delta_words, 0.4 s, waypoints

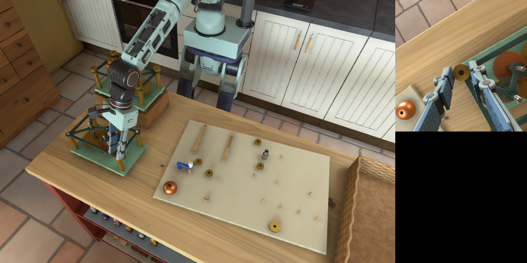R -261 742 522, -23 94 -26, -75 0 66, 27. Base. Camera 1703, 1 77 63, 100 -1 0

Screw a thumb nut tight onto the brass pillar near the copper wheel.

R right 1 up 1 near 1 cw 8 close 12
